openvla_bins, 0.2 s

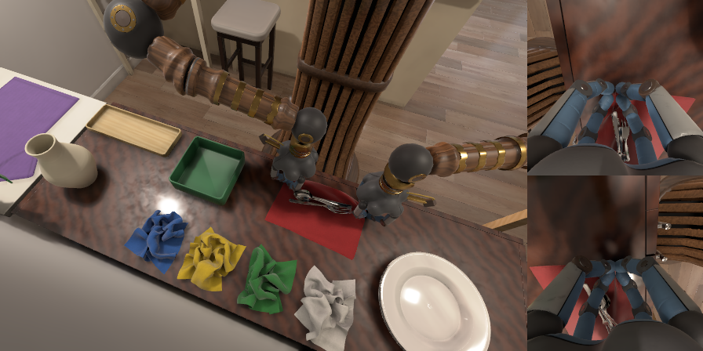R 83 9 821, -7 44 90, 96 -21 18, 3, tips 0 -10 176, 11 0 176, 2 12 176, -12 -1 175. L 324 110 771, 5 48 87, 44 77 -45, 10, tips 0 15 178, 16 0 178, 2 -15 177, -14 1 177. Base. Camera 745, 2 -47 -88

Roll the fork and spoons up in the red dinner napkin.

128 128 128 128 128 128 1 128 128 128 128 128 128 128 128 128 128 128 128 128 128 128 128 128 128 0 128 121 124 117 128 122 129 139 123 139 128 122 128 128 128
